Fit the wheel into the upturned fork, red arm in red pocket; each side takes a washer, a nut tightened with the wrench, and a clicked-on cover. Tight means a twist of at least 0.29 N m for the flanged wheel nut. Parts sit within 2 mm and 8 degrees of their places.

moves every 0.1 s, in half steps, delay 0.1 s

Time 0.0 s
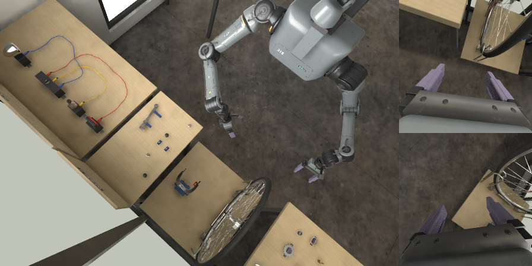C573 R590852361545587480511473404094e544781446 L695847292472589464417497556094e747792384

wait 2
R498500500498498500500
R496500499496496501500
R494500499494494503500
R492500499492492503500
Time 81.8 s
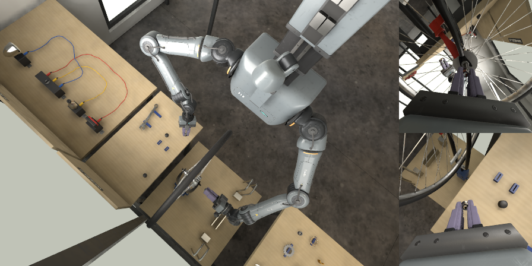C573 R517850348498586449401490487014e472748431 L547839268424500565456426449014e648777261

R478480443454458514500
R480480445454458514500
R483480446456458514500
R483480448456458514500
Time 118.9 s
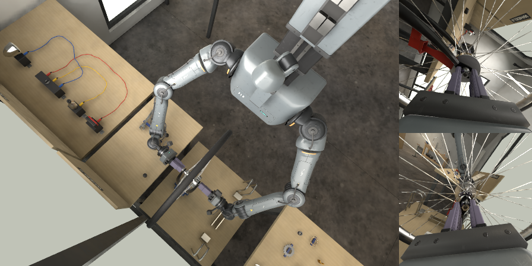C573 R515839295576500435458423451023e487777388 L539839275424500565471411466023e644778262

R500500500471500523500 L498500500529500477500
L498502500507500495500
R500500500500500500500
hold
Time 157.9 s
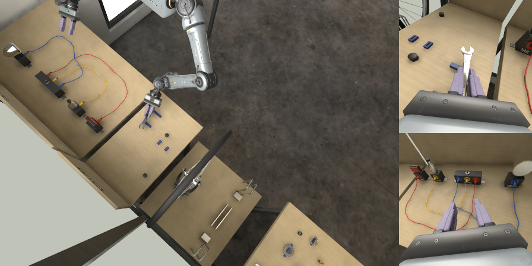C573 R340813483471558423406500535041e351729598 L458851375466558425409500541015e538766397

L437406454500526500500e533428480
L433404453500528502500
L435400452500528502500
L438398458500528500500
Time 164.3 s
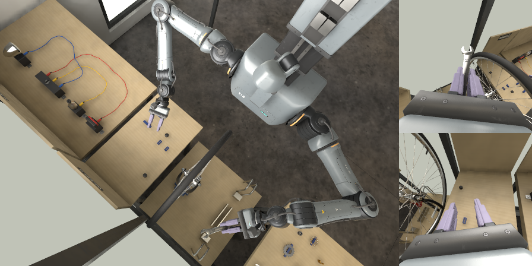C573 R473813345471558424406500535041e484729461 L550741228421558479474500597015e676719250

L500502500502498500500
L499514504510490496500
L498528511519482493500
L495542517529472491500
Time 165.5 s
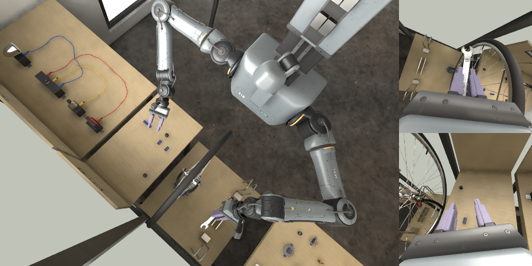C573 R473813345471558424406500535041e484729460 L547769239451586485419462545015e654719244

L495556527542458487500e459490499
L493556528542458485500e459492499
L495556529542458485500e464494500
L493554530542458487500e469508499
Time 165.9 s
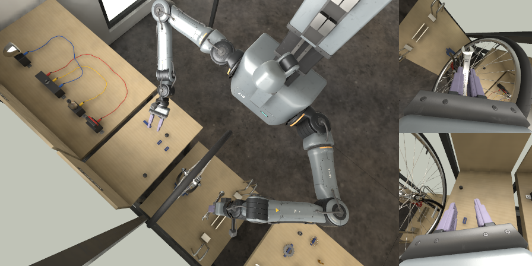C573 R473813345471558424406500535041e484729461 L546782245464593501407464504015e645717244

L493556530544456486500e471528499
L491556530544458486500
L491556530542458487500
L491552530542458487500
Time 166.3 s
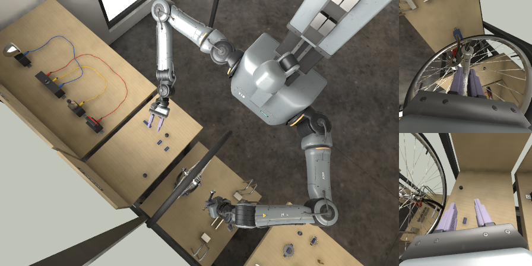C573 R473813345471558424406500535041e484729460 L544794252471593522409480464015e638722244

L491552528542458487500
L489552528542458487500
L487552531540460487500
L481548534533466490500
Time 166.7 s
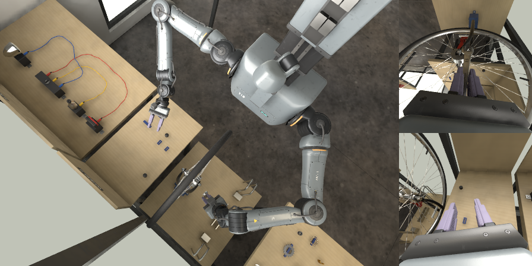C573 R473813345471558424406500535041e484729460 L542806258470586542425506434015e635733244

L476540537525476494500
L472530539513488496500
L472518535
L483508521
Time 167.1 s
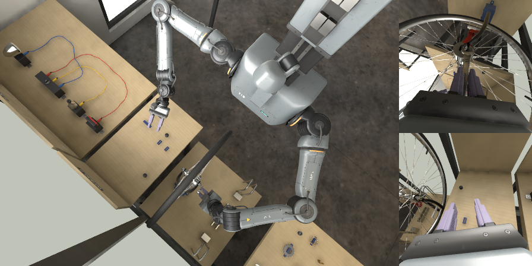C573 R473813345471558424406500535041e484729460 L537814267467580550437521425015e632742246

L495502505
hold
hold
hold
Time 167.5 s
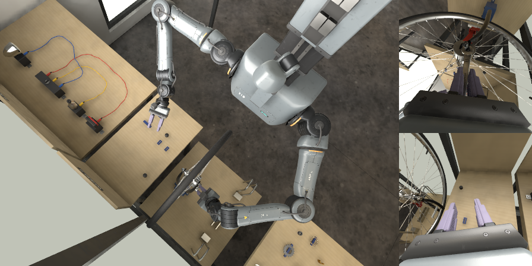C573 R473813345471558424406500535041e484729460 L535815268467580550437520425015e630743247

hold
hold
L500502500502500500500
L500506500504498497500
L500510500506498497500
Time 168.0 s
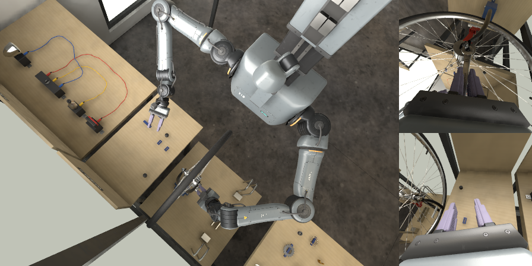C573 R473813345471558424406500535041e484729460 L535815268468580550437521426015e630743247

L500510502506500497500
L503510504
L505510503
L505510503
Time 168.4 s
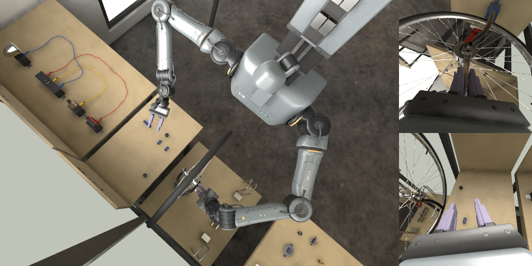C573 R473813345471558424406500535041e484729460 L536818269469579552437524426015e628744247

L503510504
L503510506
L505512507
L505510505
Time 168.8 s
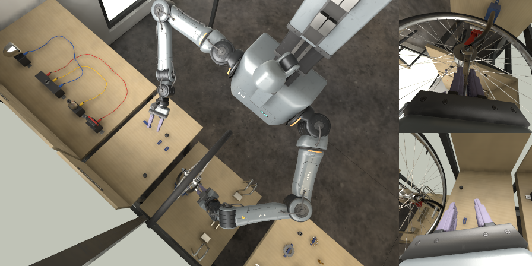C573 R473813345471558424406500535041e484729460 L536820270469579552437524426015e629746247

L505508503
hold
hold
L505498505491500508500
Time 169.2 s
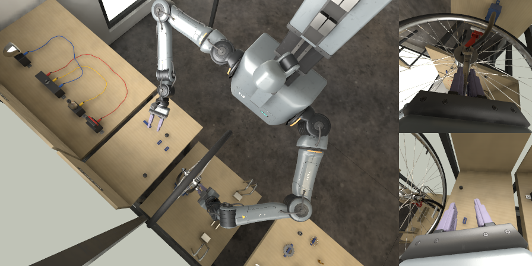C573 R473813345471558424406500535041e484729460 L537821270469579552437524426015e629747248

L510498512480500516500
L515498518473500523500
L518498521470500525500
L520500523468502526500
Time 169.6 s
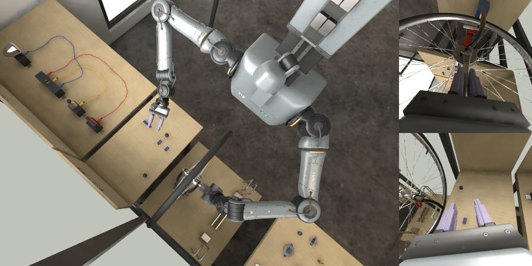C573 R473813345471558423406500535041e484729460 L539821273458582539436504423015e639748247

L518502523468502526500
L518506523468502526500
L519508525468502526500
L519510525468502526500
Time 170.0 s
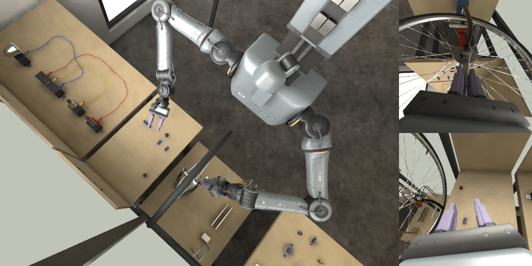C573 R473813345471558423406500535041e484729460 L543821277441579520439473426015e654751248

L518512523468502528500
L518514523468502528500
L516516522468502526500
L514520522468502524500
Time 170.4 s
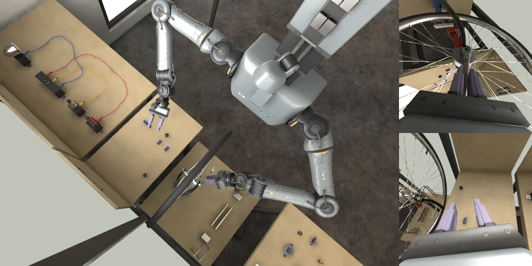C573 R473813345471558423406500535041e484729460 L546823281426567502447444436015e666756252

L514520520468502524500e527538528
L513520516473500521500e519536525
L510518512478500516500e510532521
L508512509487502508500
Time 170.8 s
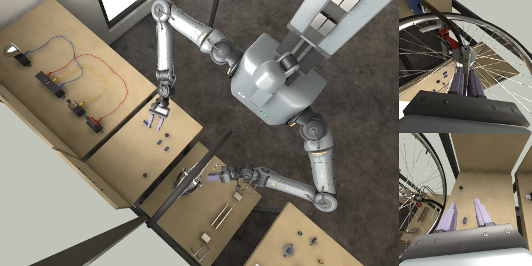C573 R473813345471558424406500535041e484729460 L549826284416553490459424449015e673763258

hold
L503506504
hold
hold
L500502502503500495500
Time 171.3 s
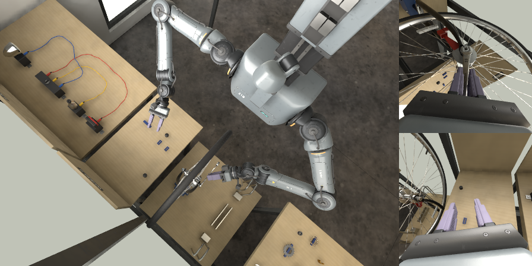C573 R473813345471558423406500535041e484729460 L549827285414550488461422452015e673765259

L500498500507500491500
L503488504507500493500
L508478509
L510474512
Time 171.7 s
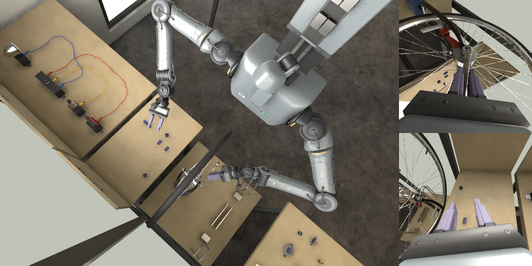C573 R473813345471558423406500535041e484729461 L549825285417555490457426448015e673763258

L511474514
L505482507
hold
hold
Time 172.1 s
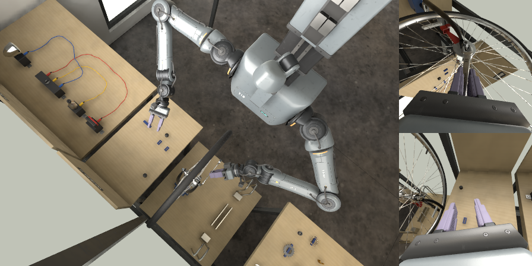C573 R473813345471558424406500535041e484729461 L551821287417555490457426448015e675761258

L500500500
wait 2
L521498480498502500500
L537492455496504499500
L522470429479514495500
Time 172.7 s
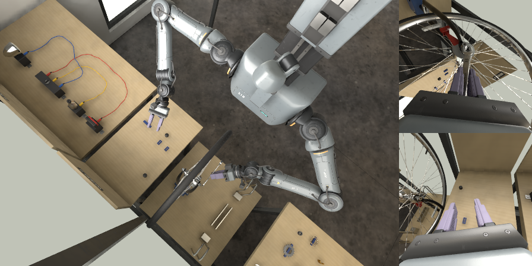C573 R472813345471558424406500535041e484729461 L554820284417554491457425450015e677760258

L493446410462524492500
L473432401454530490500
L466426398449532488500e483444474
L467424400447532489500
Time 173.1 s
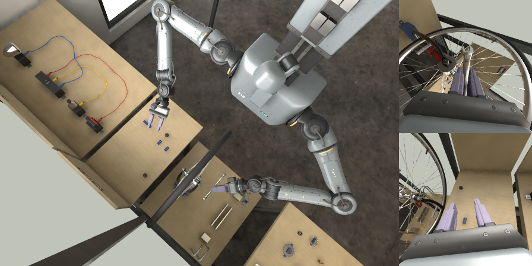C573 R473813345471558423406500535041e484729461 L552809265418557490446418482015e681748255

L469422402447532489500
L475420411447532489500
L481418422448532491500
L487416437450532490500
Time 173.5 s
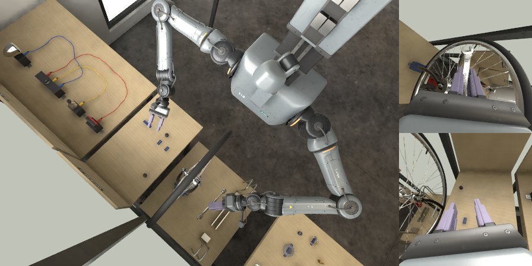C573 R473813345471558423406500535041e484729460 L546791244420559487440425529015e677738251

L495410446448532491500
L503406457447532489500
L509404468447532489500e504454497
L512402478450532490500
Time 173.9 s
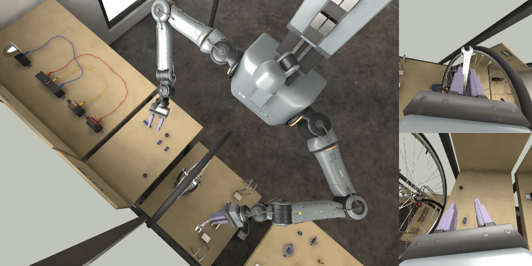C573 R473813345471558423406500535041e484729460 L545771234421559483448449569015e675731249

L517402481450532490500
L517404483452530490500
L516414485456528489500
L510432490464522492500
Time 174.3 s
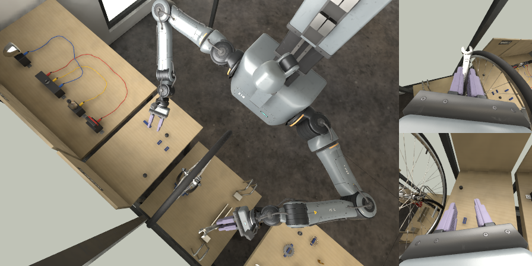C573 R473813345471558424406500535041e484730461 L549750229421558480465484592015e677722250

L507452493475516496500
L503474495487508498500
hold
hold
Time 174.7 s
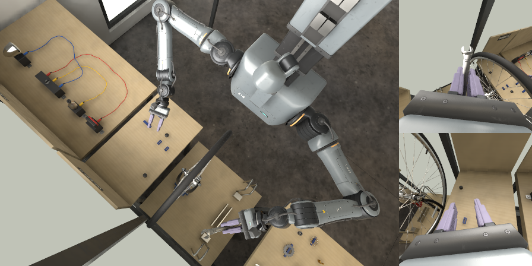C573 R473813345471558424406500535041e484730461 L550741228421557479474500597015e677718250

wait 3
L500500502
hold
L500500500
hold
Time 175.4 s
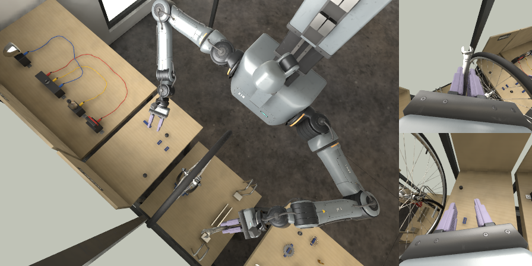C573 R473813345471558424406500535041e484730461 L550741228421557479474500597015e677718250

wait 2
B500497500
B499491500
B498485500
B498479500
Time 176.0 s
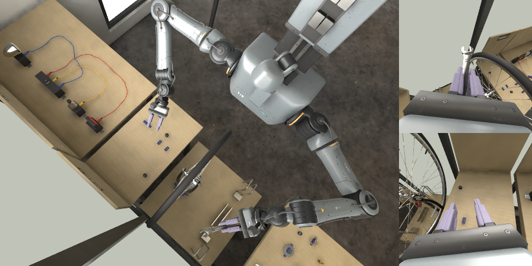C573 R471814347471558423406500535041e483730462 L549741230421557479474500597015e676718251

B497474500
B497468500
B496462500
B495457500
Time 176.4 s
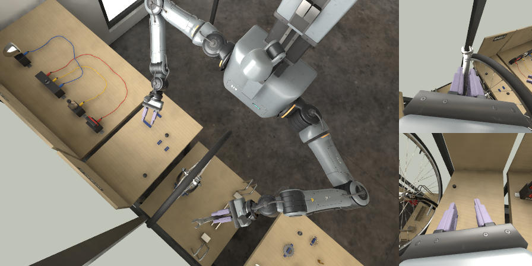C573 R463814356471558424406500535041e475730470 L540741239421557479474500597015e668718259

B495453500
B495449500
B494445500
B493441500
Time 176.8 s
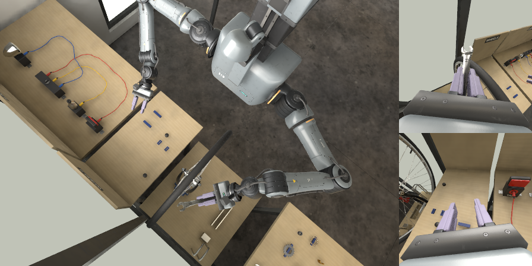C573 R447813371471558423406500535041e461730485 L525741254421557479474500597015e654718274

B493438500
B493435500
B493433500
B493430500
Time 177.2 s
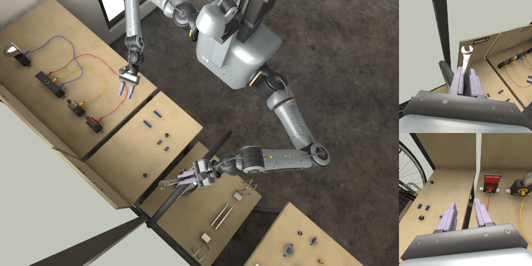C573 R428813392471558423406500535041e442730505 L506741275421557479474500597015e635718294

B493429499
B492428499
B492428500
B492428500
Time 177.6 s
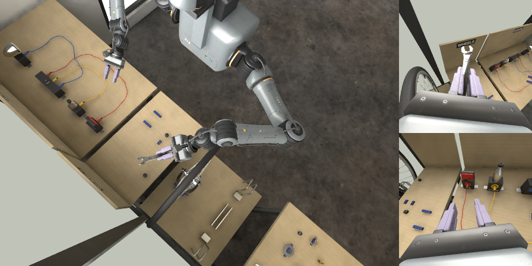C573 R406813415471558424406500535041e420730528 L484741298421557479474500597015e613718317

B493429500
B493430500
B493432500
B493434500
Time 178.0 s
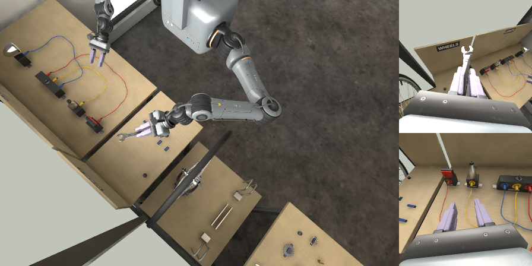C573 R384813438471558424406500535041e398730551 L462741321421557479474500597015e591718340

B493436500
B493439500
B494443500
B495447500
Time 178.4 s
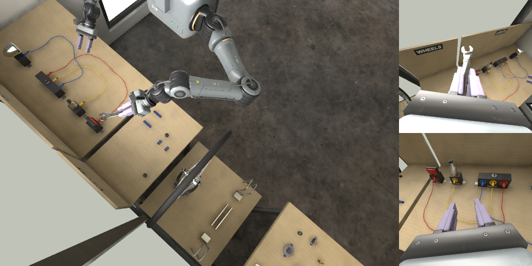C573 R365813458471558424406500535041e379730572 L442742341421557479474499597015e572718361

B495451500
B495456500
B495461500
B496466500
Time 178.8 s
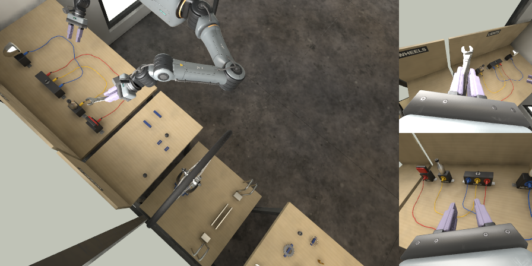C573 R350813474471558424406500535041e363730587 L428742357421557479474499597015e556718377

B497471500
B498477500
B498483500
B499489500
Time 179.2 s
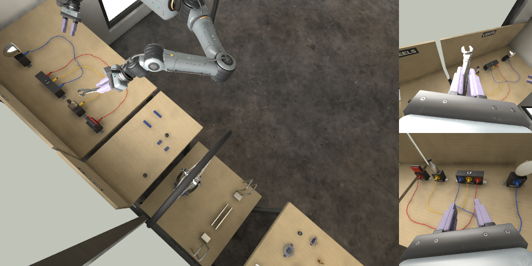C573 R342813482471558424406500535041e354730597 L419742365421557479474499597015e547718386

B500494500
hold
hold
hold
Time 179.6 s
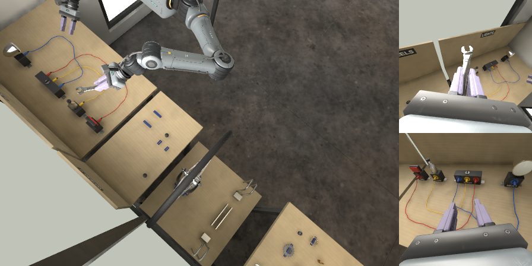C573 R340813484471558424406500535041e352730599 L418741367421557479474500597015e545718388

hold
hold
L503526493500494500500
L508556486500488500500
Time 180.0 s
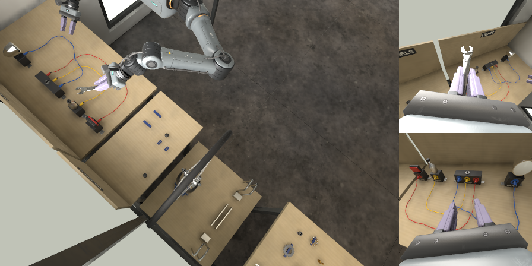C573 R341813484471558424406500535041e352730599 L418742366421557478474500596015e545718388

L513584482500484500500
L516600477500480500500
L518614475500476500500
L518618475500474500500
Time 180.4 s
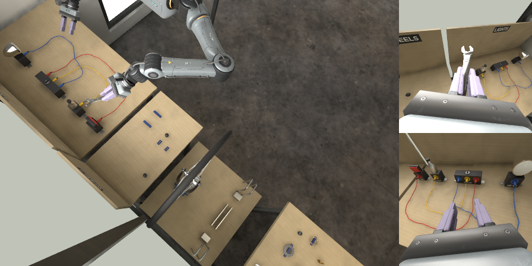C573 R341813484471558424406500535041e352730599 L421762362425558468461499592015e548724389

L520620476498474500500e504530501
L523620478498474500500e498534502
L528620485500474500500e498540502
L534620496500474500500e497542505
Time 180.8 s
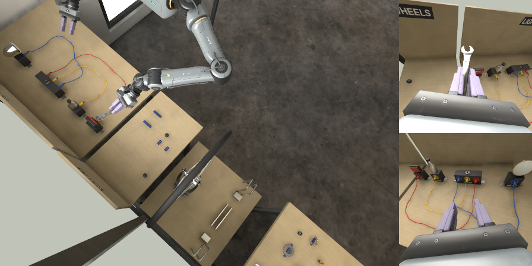C573 R341813484471558424406500535041e352730599 L426788357433558454443500582015e548732390

L542616507500472500500e499544506
L550612518500472500500e497542507
L554604529500472500500e499542508
L559600539498472500500e493548509
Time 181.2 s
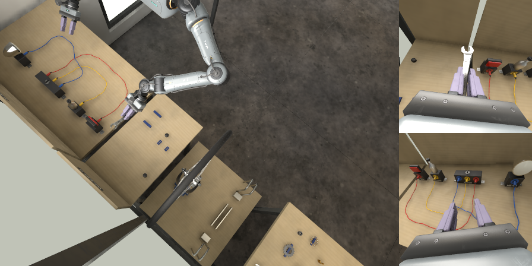C573 R341814484471558424406500535041e352730599 L435814359444558441427500569015e548741391

L565596546498472500500e487550508
L567592549500472502500
L565590550500472502500
L563588546498472500500
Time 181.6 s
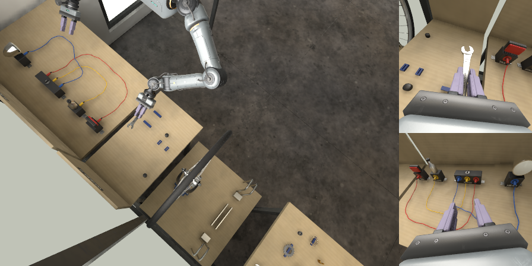C573 R341814484471558424406500535041e352730599 L450835369458558430414500552015e545752393

L547582537498478500500
L528574524500486500500
L512562508
L502550500
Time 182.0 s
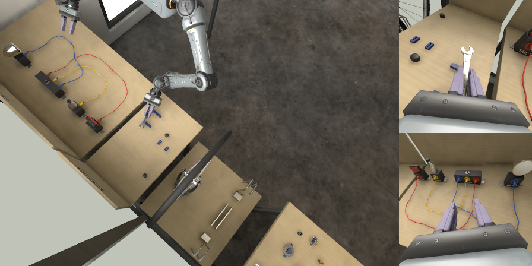C573 R341813484471558424406500535041e352730599 L459853377468558425408500540015e537766396

L500536498e483516505
L500522500
L500508498
L500502500
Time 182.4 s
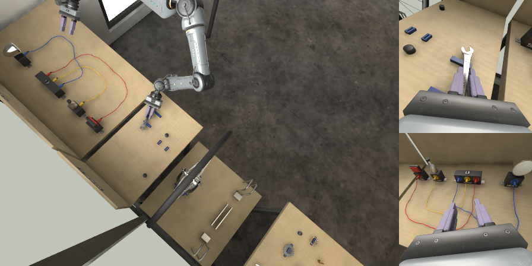C573 R341813484471558424406500535041e352730599 L459860376468558425408500539015e534770398

hold
hold
L500500500500500500527
hold
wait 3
